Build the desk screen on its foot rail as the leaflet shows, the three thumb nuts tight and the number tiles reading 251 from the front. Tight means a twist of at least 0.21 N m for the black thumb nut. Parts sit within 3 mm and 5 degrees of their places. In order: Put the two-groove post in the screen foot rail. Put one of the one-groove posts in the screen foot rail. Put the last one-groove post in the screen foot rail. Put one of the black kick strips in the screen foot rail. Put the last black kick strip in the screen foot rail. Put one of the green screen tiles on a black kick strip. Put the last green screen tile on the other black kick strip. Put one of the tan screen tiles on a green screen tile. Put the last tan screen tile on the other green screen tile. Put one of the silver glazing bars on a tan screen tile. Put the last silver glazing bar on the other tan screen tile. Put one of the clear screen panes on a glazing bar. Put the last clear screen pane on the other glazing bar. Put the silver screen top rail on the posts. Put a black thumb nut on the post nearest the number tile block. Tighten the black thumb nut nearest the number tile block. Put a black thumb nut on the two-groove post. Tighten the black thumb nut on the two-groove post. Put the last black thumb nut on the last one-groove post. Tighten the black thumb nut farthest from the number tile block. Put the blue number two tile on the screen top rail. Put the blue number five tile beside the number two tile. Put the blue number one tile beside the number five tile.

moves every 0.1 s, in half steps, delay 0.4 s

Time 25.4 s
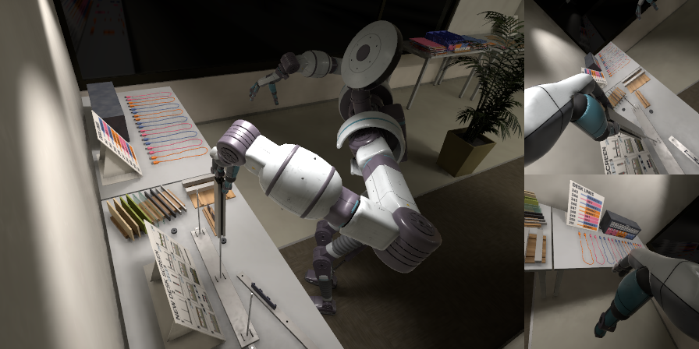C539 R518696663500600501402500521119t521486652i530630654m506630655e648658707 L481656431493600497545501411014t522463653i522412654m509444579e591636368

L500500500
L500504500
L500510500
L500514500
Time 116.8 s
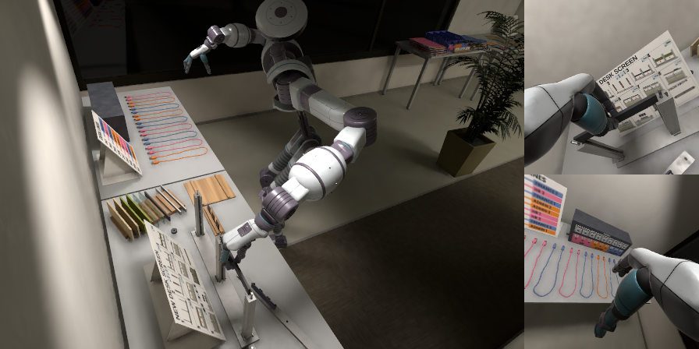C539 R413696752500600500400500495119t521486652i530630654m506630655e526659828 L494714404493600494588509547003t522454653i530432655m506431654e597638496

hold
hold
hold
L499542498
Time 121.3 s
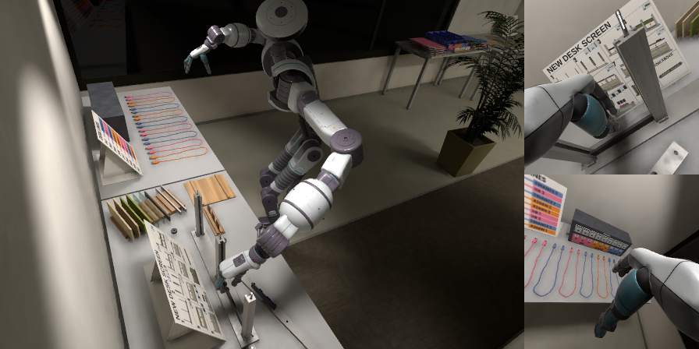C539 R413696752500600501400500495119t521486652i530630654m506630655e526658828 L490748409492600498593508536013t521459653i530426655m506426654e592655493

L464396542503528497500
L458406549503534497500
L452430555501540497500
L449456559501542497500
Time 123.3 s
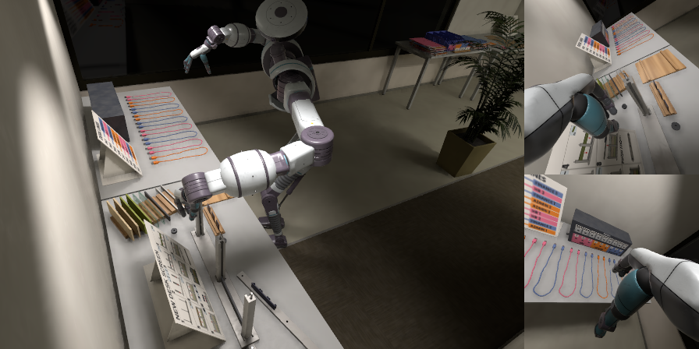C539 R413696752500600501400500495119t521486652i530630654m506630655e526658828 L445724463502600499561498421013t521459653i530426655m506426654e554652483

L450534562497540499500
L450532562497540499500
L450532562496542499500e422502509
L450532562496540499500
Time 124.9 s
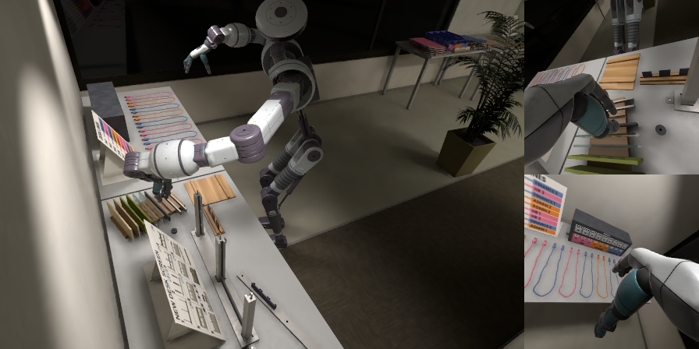C539 R413696752500600501400500495119t521486652i530630654m506630655e526658828 L405751512495599490453489412013t521459653i530426655m506426654e493660495

L487510517498512501500
L496506508501506502500
hold
hold
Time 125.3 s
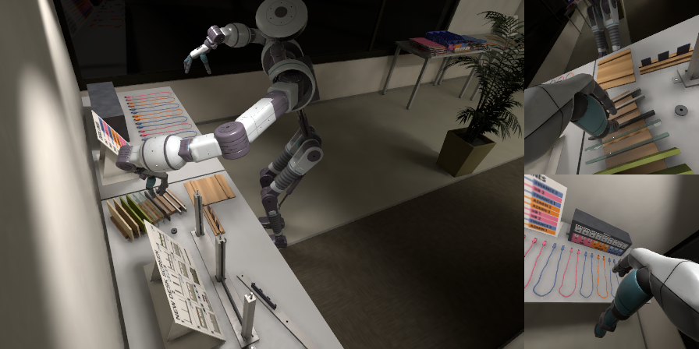C539 R413696752500600501400500495119t521486652i530630654m506630655e526658828 L395756523491599490433486427013t521459653i530426655m506426654e480663502

hold
hold
L500522500
L500544500499500498500e489512510
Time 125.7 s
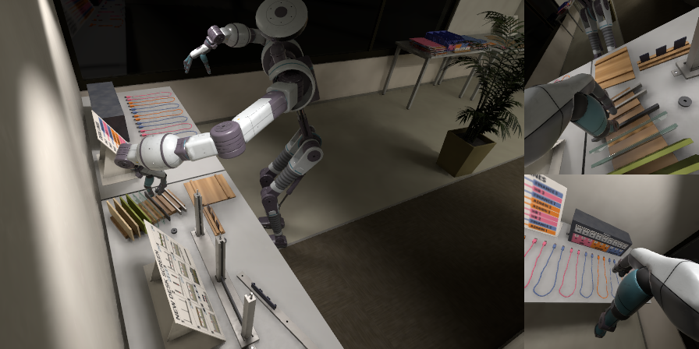C539 R413696752500600501400500495119t521486652i530630654m506630655e526658828 L394758524490599490430486430013t521459653i530426655m506426654e480663503

L503558501
L500554500
L499552498498500501500
L499544496
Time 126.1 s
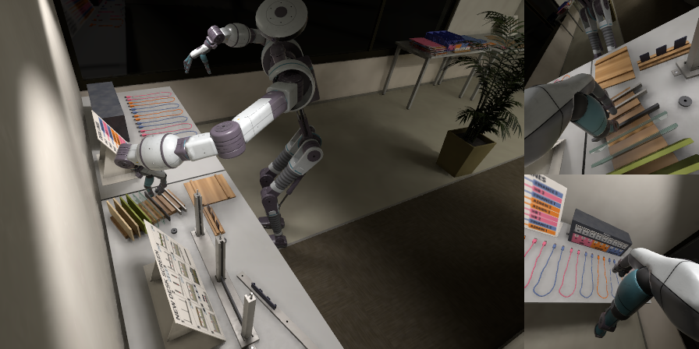C539 R413696752500600500400500495119t521486652i530630654m506630655e526658828 L394760524490599490430486430013t521459653i530426655m506426654e479665504

L497532499
L497522499
L497510499
hold
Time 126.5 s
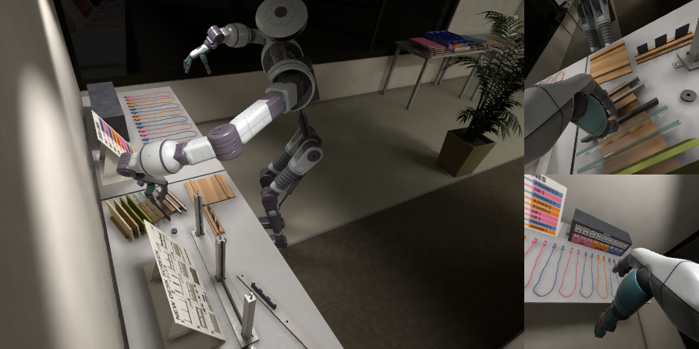C539 R413696752500600501400500495119t521486652i530630654m506630655e526658828 L394771524491599489430486430013t521459653i530426655m506426654e476669506

hold
Lt500499500i500502500m500501500
Lt500496500i500505500m500504500
Li500505500
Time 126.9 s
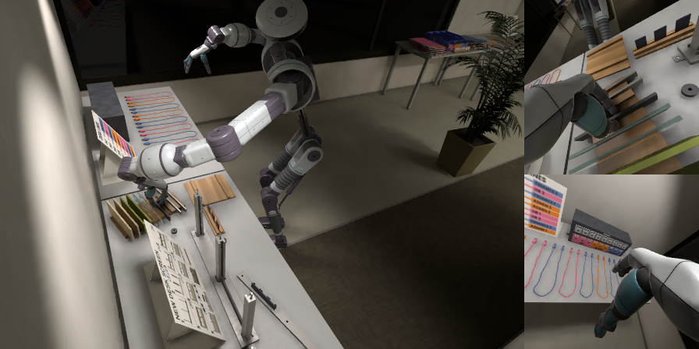C539 R413696752500600501400500495119t521486652i530630654m506630655e526658828 L394774524490599489430485430012t522458653i530426655m506426654e476671507

Lt500496500i500505500m500504500
Lt500501500i500501500m500505500
Lt500497499i500503499m500501500
Lt501490497i500507497m500501499
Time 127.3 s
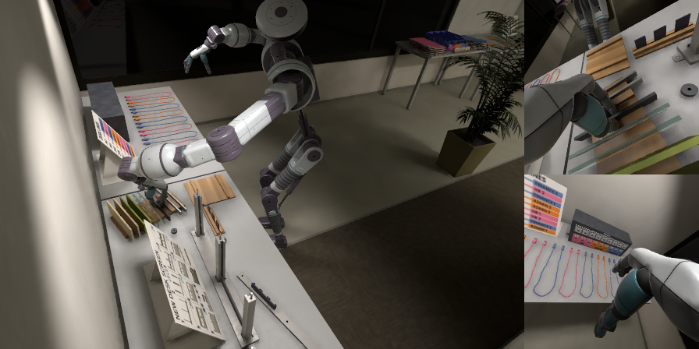C539 R413696752500600501400500495119t521486652i530630654m506630655e526658828 L394775524490599489430486430006t522455653i530429655m506429654e476671507

Lt502483495i500510496m500503498
Lt502482494i499511496m500504498
Li499512495m500505497
hold
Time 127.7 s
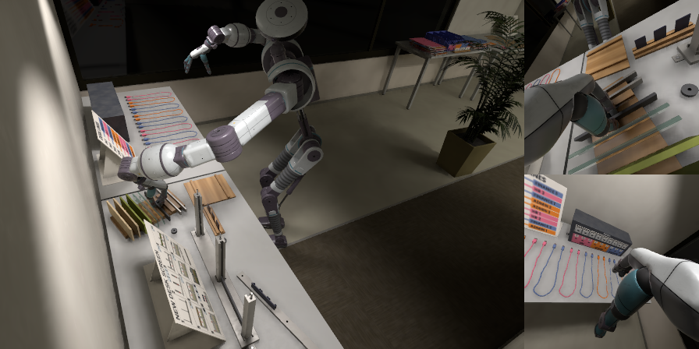C539 R413696752500600501400500495119t521486652i530630654m506630655e526658828 L394775524490599489430486430004t522455653i530431655m506430654e476671507

hold
L497492499506500494500i500512496
L497476497517500481500
L498446494519498481500e476492517
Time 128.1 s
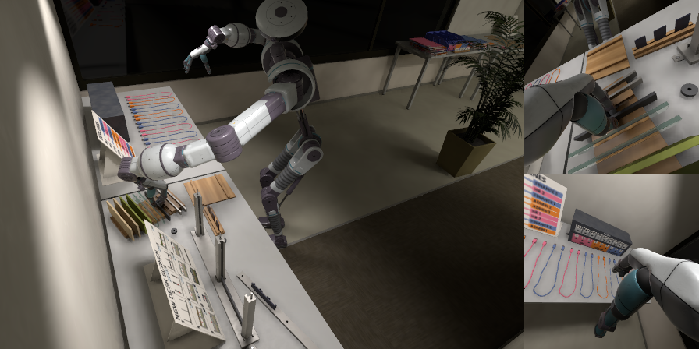C539 R413696752500600501400500495119t521486652i530630654m506630655e526658828 L394775524490599489430486430003t522453653i530431654m505430654e476671507

L502414493511494490500e504466492
L514406485503482497500e535454466
L528424477500470500500
L536450470500464500500
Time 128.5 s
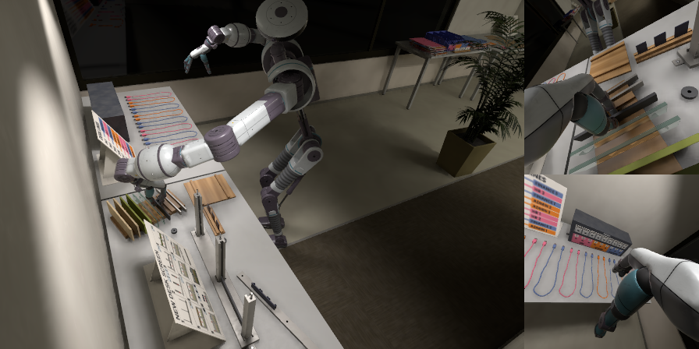C539 R413696752500600501400500495119t521486652i530630654m506630655e526658828 L394770524499600498429498429002t522453653i530431655m505430654e472671509

L533454467501462502500
L532458465503460501500
L535458466502460499500
L535456468502460499500
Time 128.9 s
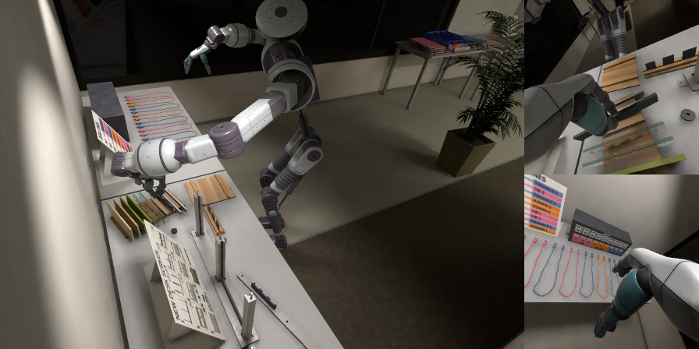C539 R413696752500600500400500495119t521486652i530630654m506630655e526659828 L399754520500600499443499418002t522453653i530431655m505430654e482664501

L535456468501460502500
L535456468501460502500e578476468
L535458468501460502500e579476472
L534458469501460502500
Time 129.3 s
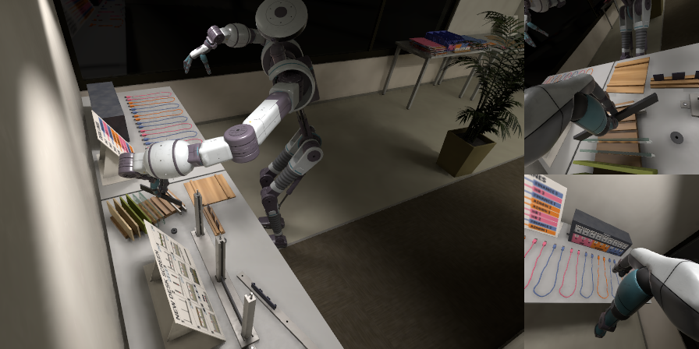C539 R413696752500600500400500495119t521486652i530630654m506630655e526659828 L405746513500600499467499406002t522453653i531431655m505430654e497660493

L535458468503460501500
L535458468503462501500
L535456468501462502500
L535456468500460500500
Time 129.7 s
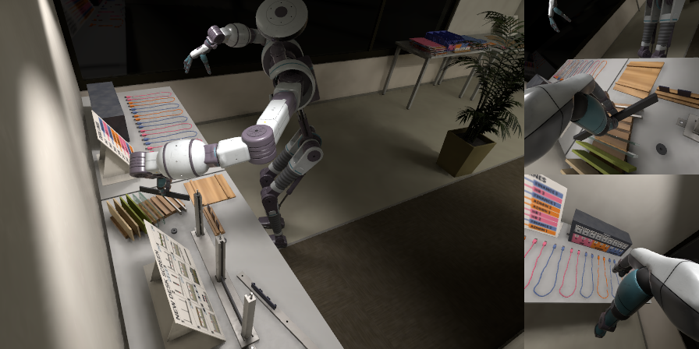C539 R413696752500600500400500495119t521486652i530630654m506630655e526658828 L412737507499600498495498400002t522453653i531431655m505430654e513656487

L535456468500460500500
L534458469501462502500
L534458469499462503500
L534456469501460502500
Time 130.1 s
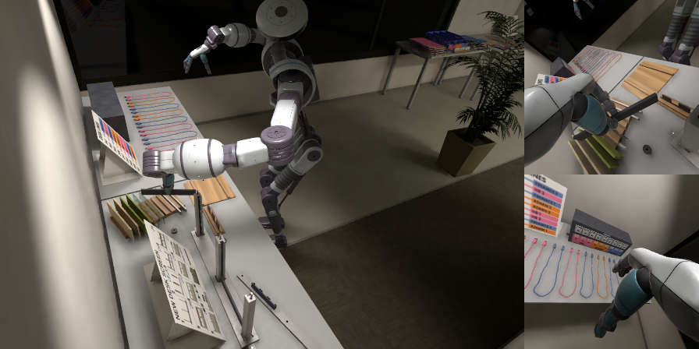C539 R413696752500600500400500495119t521486652i530630654m506630655e526658828 L419729501499600498522499403002t522453653i531431655m505430654e529653484

L535456468501460502500
L535456468501460502500e573500502
L535456468498462501500e573504504
L534458469498462501500
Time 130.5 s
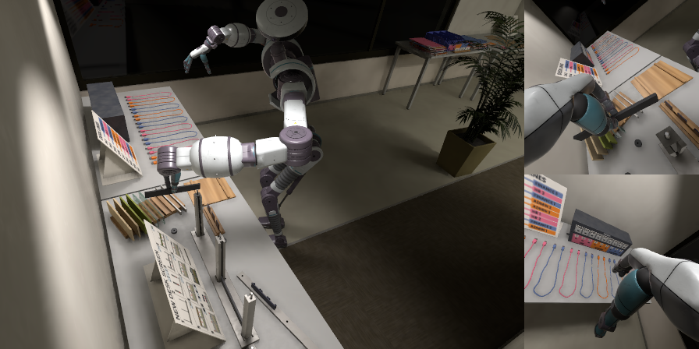C539 R413696752500600500400500495119t521486652i530630654m506630655e526658828 L426720494498600498548499412002t522453653i531431655m505430654e544652483

L534456469501460502500
L535460468501460502500
L535460468498460501500
L534462469498462501500
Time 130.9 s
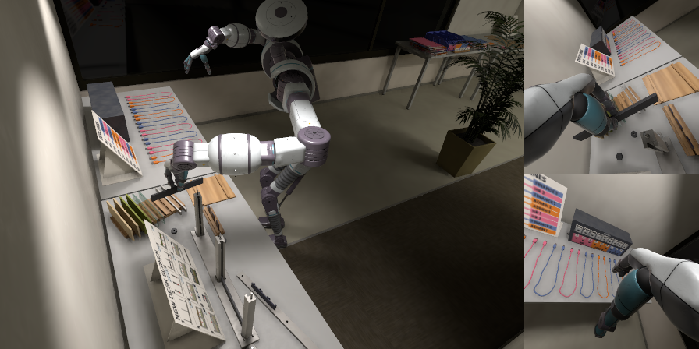C539 R413696752500600500400500495119t521486652i530630654m506630655e526658828 L433711488498600497570499428002t522453653i531431655m505430654e559652484

L534470469498462501500
L534482469498460501500
L533490467498460501500e550500514
L534496469501460502500i499513495m501506498
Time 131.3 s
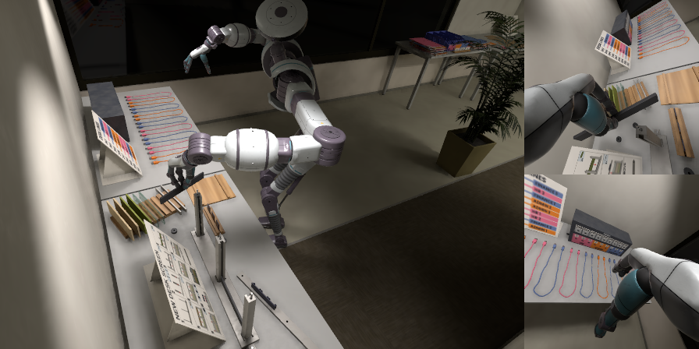C539 R413696752500600500400500495119t521486652i530630654m506630655e526658828 L440703482499600496587499451002t522453653i531431655m505430654e571651486

L534496469501462502500
L535498468498462501500
L534498469498460501500
L534498469498460501500e540492516
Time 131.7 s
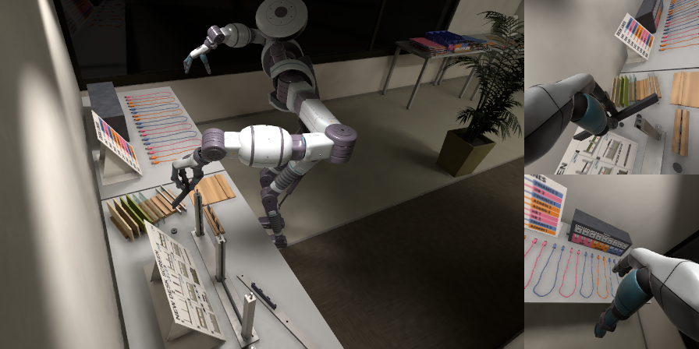C539 R413696752500600500400500495119t521486652i530630654m506630655e526658828 L447701475499600496597500476002t522453653i531431655m506430654e581650489

L534498469498460501500e535494515
L534498469498462501500
L533498467498460501500
L534498469497460499500
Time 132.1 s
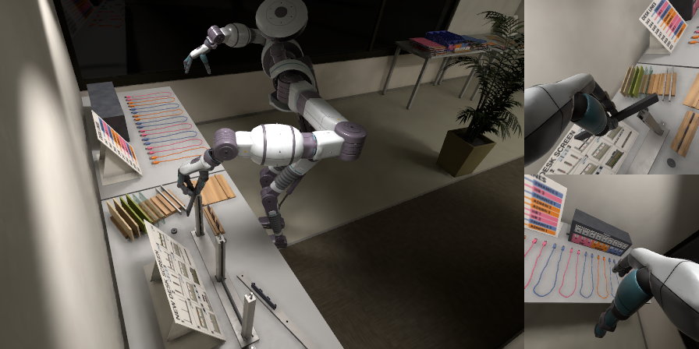C539 R413696752500600500400500495119t521486652i530630654m506630655e526658828 L454700469500600495600500504002t522453653i530431655m506430654e590648492

L534498469497460499500
L527500475498468501500e518496508
L519504483500480500500
L509508490500490500500
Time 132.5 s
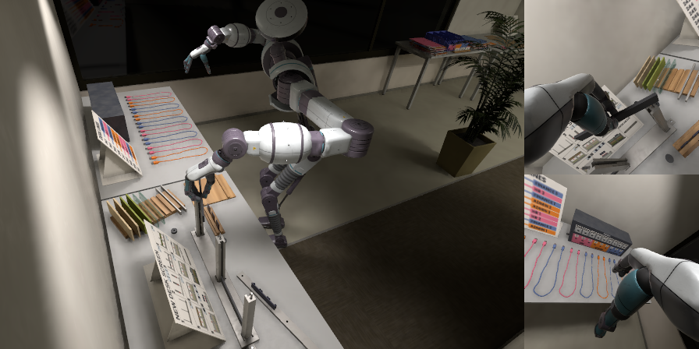C539 R413696752500600501400500495119t521486652i530630654m506630655e526658828 L461700462501600495595500531002t522453653i530431655m506430654e596646495

L503510497
hold
L499502503499500498500
L500500500
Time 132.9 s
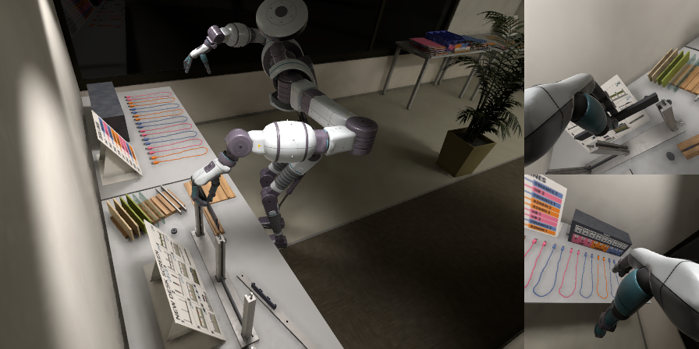C539 R413696752500600501400500495119t521486652i530630654m506630655e526657828 L465701459502600495589501546002t522453653i530431655m506430654e599645496

hold
hold
hold
L502526499501498502500
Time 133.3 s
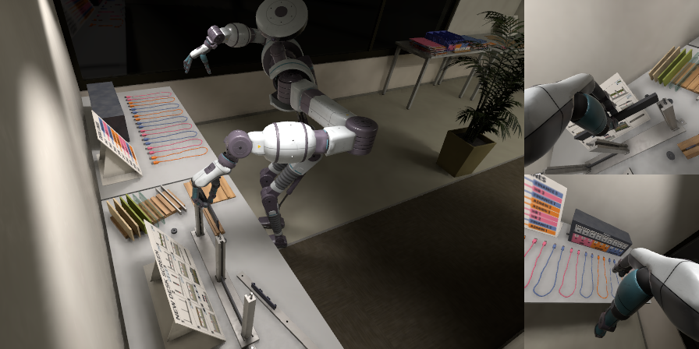C539 R413696752500600501400500495119t521486652i530630654m506630655e526657828 L465701459503600494588500547002t522453653i530431655m506430654e599645496

L503552497501496504500
L503560497e505508502
L502548499
L499528503501500502500
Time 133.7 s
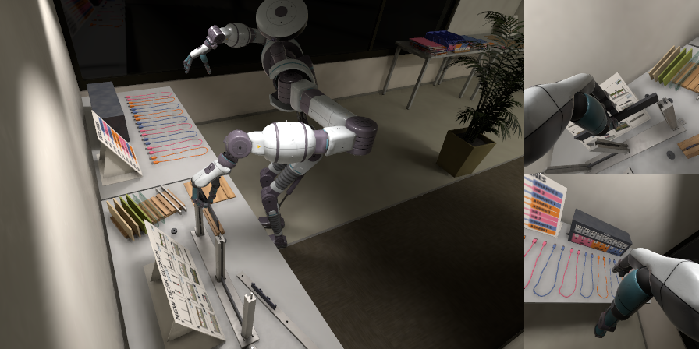C539 R413696752500600501400500495119t521486652i530630654m506630655e526657828 L465703458502600495588500547002t522453653i530431655m506430654e599645496

L498512505
L499508503505500502500
L502512499508500506500
L502510495508500506500
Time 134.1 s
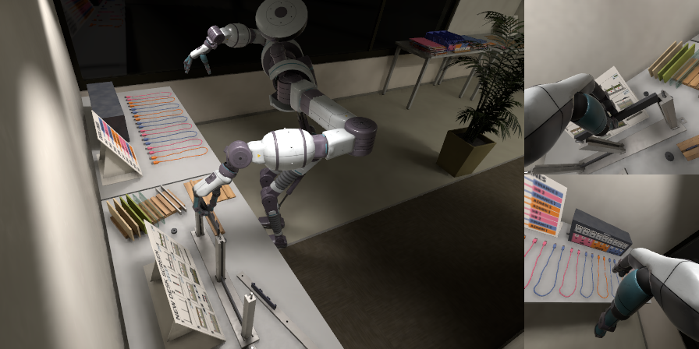C539 R413696752500600501400500495119t521486652i530630654m506630655e526658828 L465713458501600495588501548002t522453653i530431655m506430654e599646496

L501506497
hold
hold
hold
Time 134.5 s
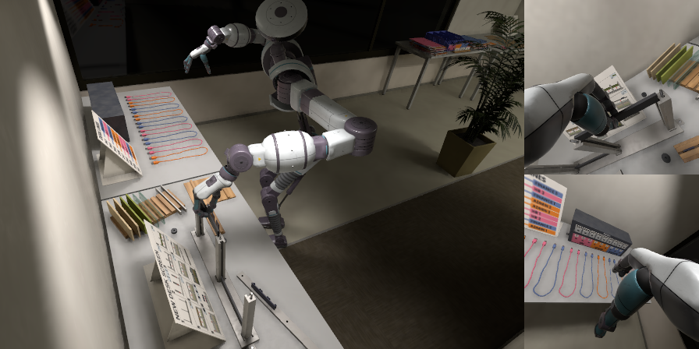C539 R413696752500600500400500495119t521486652i530630654m506630655e526658828 L465715458498600500588502548002t522453653i530431655m506430654e600646496

L500542500
L500584500e489510493
L502614499e484514491
L499610498e477514489
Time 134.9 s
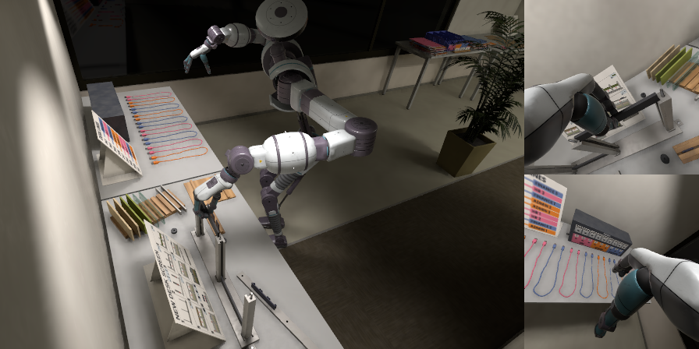C539 R413696752500600501400500495119t521486652i530630654m506630655e526658828 L465715458498600500588502548002t522453653i530431655m506430654e600646496

L502612499e474512488
L499608503e472516487
L500608500e469516485
L502610499e465518485
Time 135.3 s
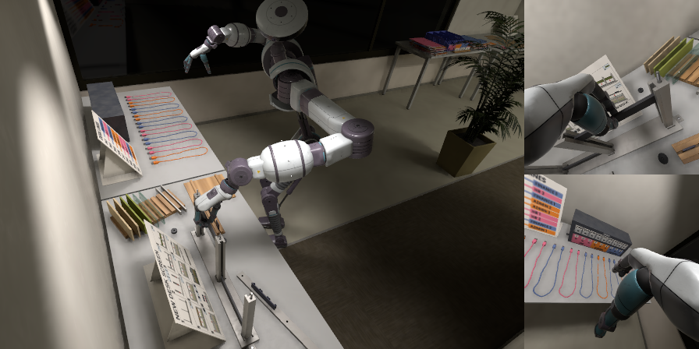C539 R413696752500600501400500495119t521486652i530630654m506630655e526658828 L465734458498600500588501548002t522453653i530431655m506430654e596648495

L500608500e460524484
L501604502e459528485
L500574500e473520490
L502544499e481514494
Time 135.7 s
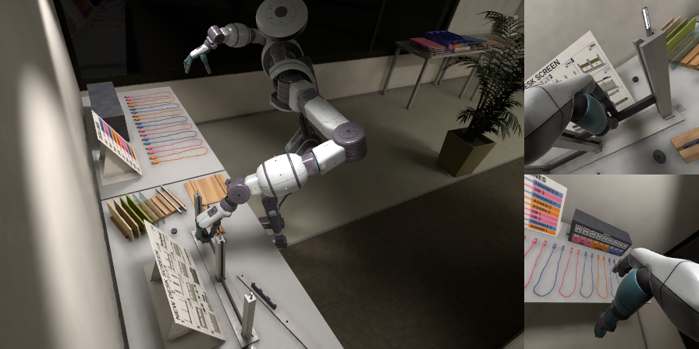C539 R413696752500600501400500495119t521486652i530630654m506630655e526658828 L465756458498600500588501548002t522453653i530431655m506430654e589651492

L500522500e493510498
L500520500
hold
L500504500
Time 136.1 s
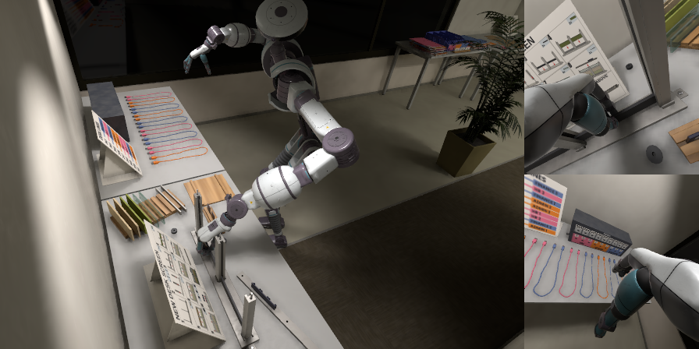C539 R412696752500600501400500495119t521486652i530630654m506630655e526657828 L465772458498600500588501548002t522453653i530431655m506430654e583655489

hold
hold
L500506500t501492498i499506498m500503499
Lt499500500i500501500m500501500
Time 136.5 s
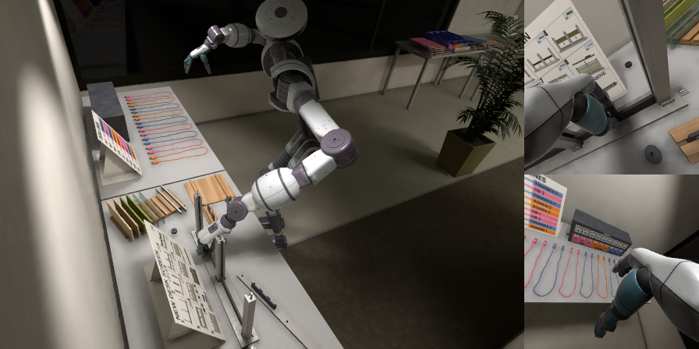C539 R413696752500600500400500495119t521486652i530630654m506630655e526659828 L465774459498600500588502548002t522453653i530432655m506430654e582656489

Lt500501500i500499500m500499500
hold
Lt501500500i500499500m500498500
Li500499500
Lt500503500i500497500m500497500
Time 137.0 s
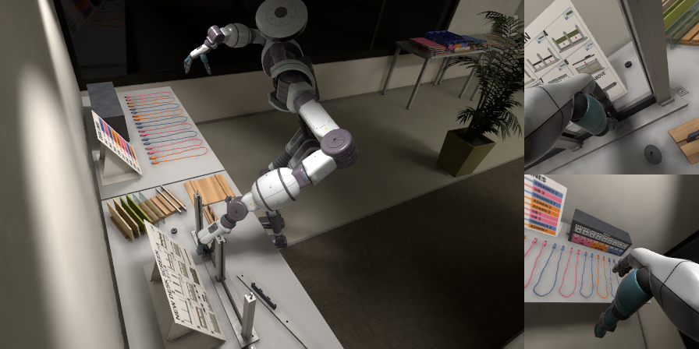C539 R413696752500600500400500495119t521486652i530630654m506630655e526659828 L465775459498600500588502548005t521455653i530431655m506430655e582657489

hold
hold
Lt500500499i500498500
Lt500499500
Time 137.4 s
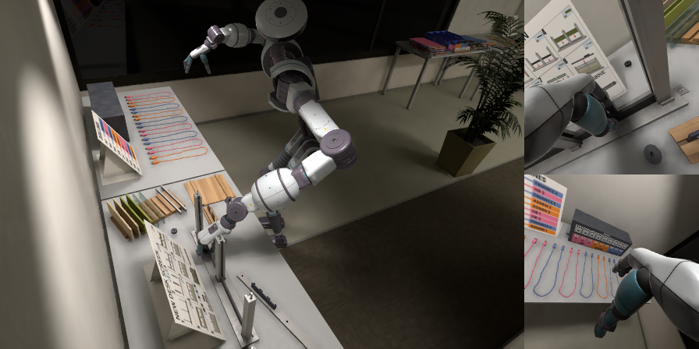C539 R413696752500600501400500495119t521486652i530630654m506630655e526659828 L465775459498600500588502548008t522456653i530429655m506428654e582657489

Lt500500501
Lt500501501
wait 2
L496456501
L491414505501498502500
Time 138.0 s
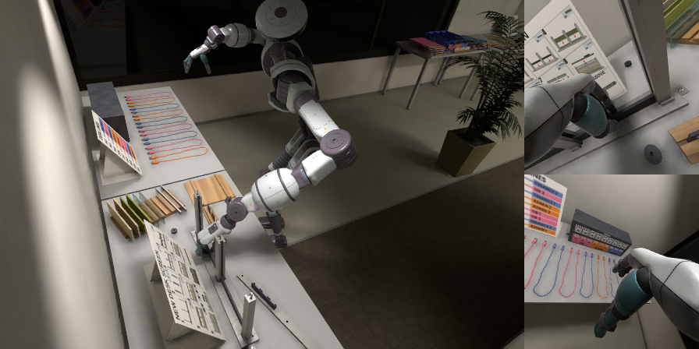C539 R413696752500600501400500495119t521486652i530630654m506630655e526659828 L465775459498600500588502548013t521459654i530426655m506426654e582657489

L478388514e534480511
L466394523500496500500e522492507
L452398528500496500500e503498501
L449404529498496501500e497498499
L449404529498496501500e495500498
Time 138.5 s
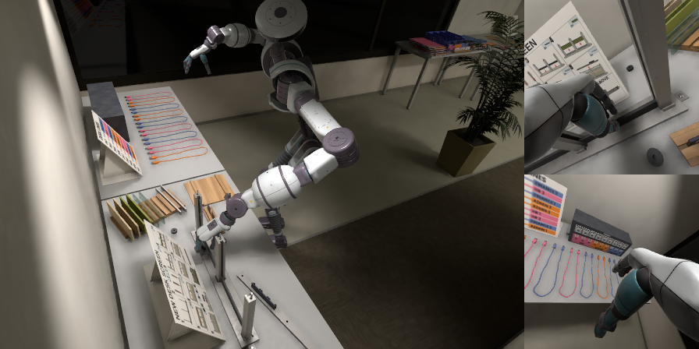C539 R413696751500600501400500495119t521486652i530630654m506630655e526658828 L464764459497600500587502549013t521459654i530426655m506426654e587653491

L449400529499496503500e485498495
L449404531501496502500e480498492
L444410533499494503500e466502489
L431442539498494501500e447506483
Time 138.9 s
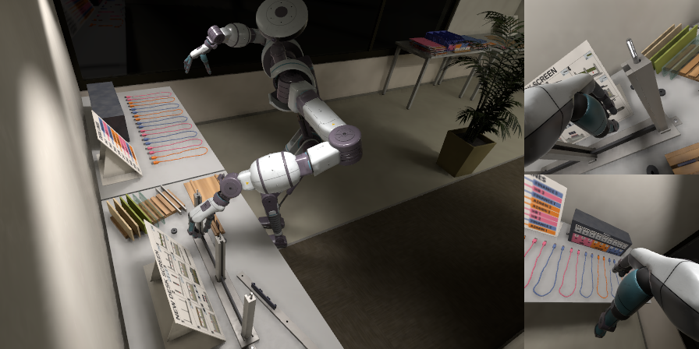C539 R413696752500600501400500495119t521486652i530630654m506630655e526658828 L455744464497600499586503551013t521459654i530426655m506426654e587653491

L419476546498492501500
L411514553498492501500
L408536552497492503500
L412550551497492503500
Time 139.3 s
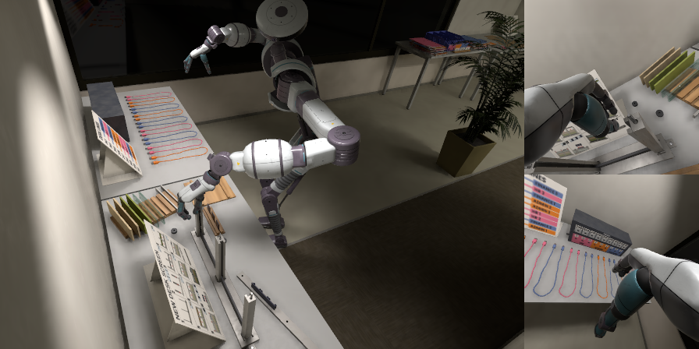C539 R413696752500600501400500495119t521486652i530630654m506630655e526658828 L444725471495600498584505554013t521459654i530426655m506426654e581653489

L413550552497492503500
L411548553497492503500
L411550553497492503500
L411552553497492503500
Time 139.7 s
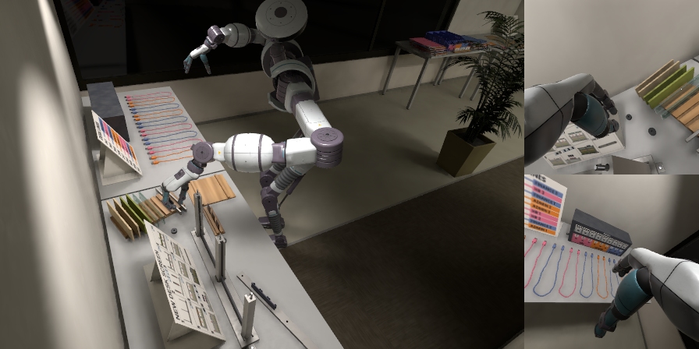C539 R413696752500600501400500495119t521486652i530630654m506630655e526658828 L426728480494600497581507559013t521459654i530426655m506426654e561653484

L413552552495492504500e382508508
L412550551495492504500e380508515
L412548551497492503500e382510521
L413550552497492503500e380516528
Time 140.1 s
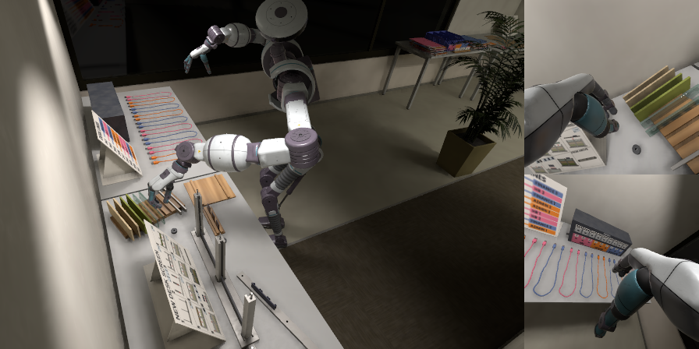C539 R413696752500600501400500495119t521486652i530630654m506630655e526658828 L408738491492600495577509563013t521459654i530426655m506426654e538654483

L416548551497492503500e388516531
L435532538497494503500
L461520522
L484508508
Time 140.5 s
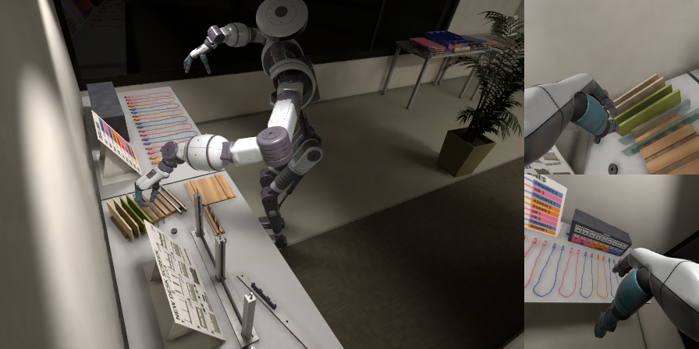C539 R413696752500600501400500495119t521486652i530630654m506630655e526657828 L390748501491599493573511567013t521459654i530426655m506426654e514657487

L493504505
hold
hold
hold
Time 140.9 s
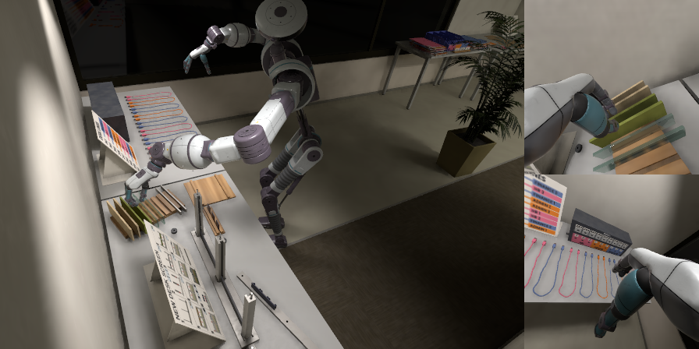C539 R412697752500600501400500495119t521486652i530630654m506630655e526657828 L379754508490599491570513570013t521459654i530426655m506426654e501659491

hold
hold
hold
hold
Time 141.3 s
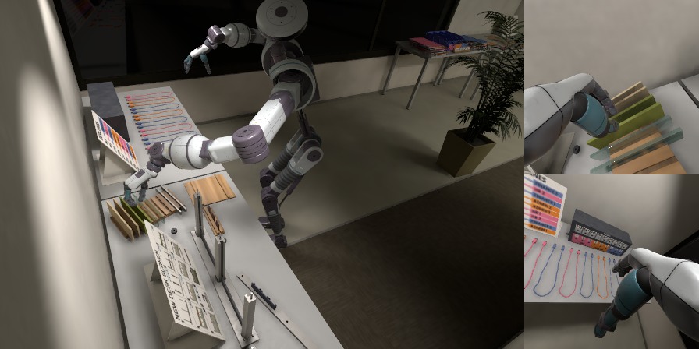C539 R413696752500600501400500495119t521486652i530630654m506630655e526658828 L378755508490599491571514570013t521459654i530426655m506426654e501659491

L502500499
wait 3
L501520502499500503500
L499540504
L499550503
L496542499
L497532497
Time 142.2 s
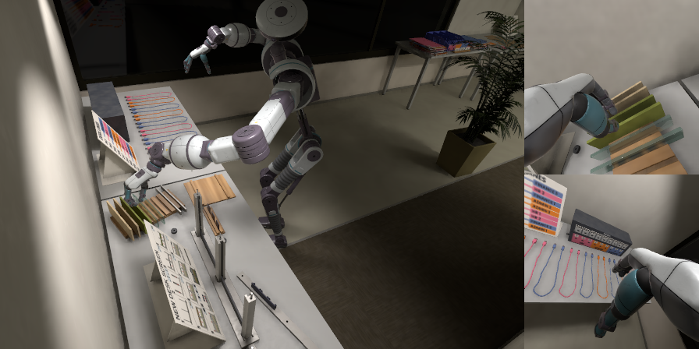C539 R413696752500600501400500495119t521486652i530630654m506630655e526658828 L378755508490599491571514570013t521459654i530426655m506426654e501659491

L497522499e489500504
L499510498e492498503
hold
hold
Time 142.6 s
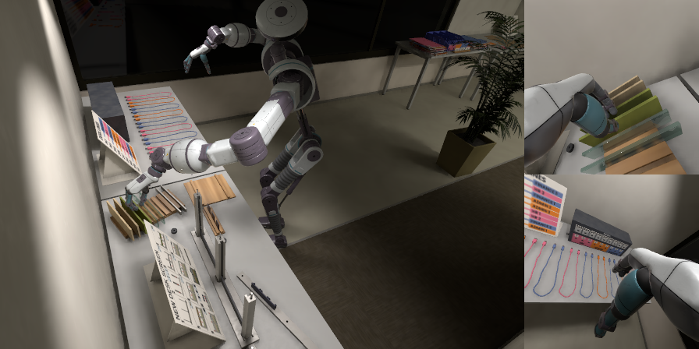C539 R413696752500600501400500495119t521486652i530630654m506630655e526658828 L378764508489599490570515569013t521459654i530426655m506426654e498663493

Lm500499500
hold
Lt500495500i499505500m500503501
Lt500493500i499506500m500504501
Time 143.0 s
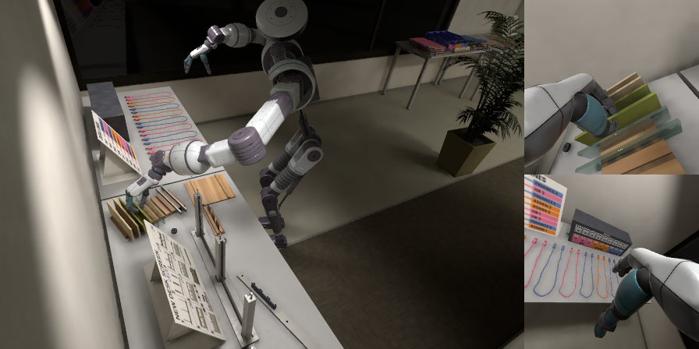C539 R413696752500600500400500495119t521486652i530630654m506630655e526658828 L378766508489599490570515569013t521459654i530426655m506426654e498663493

Li500507500m500505500
Lt500499499i500503499m500506499
Lt500494498i500504498m500502499
Lt501487496i500507497m500503498
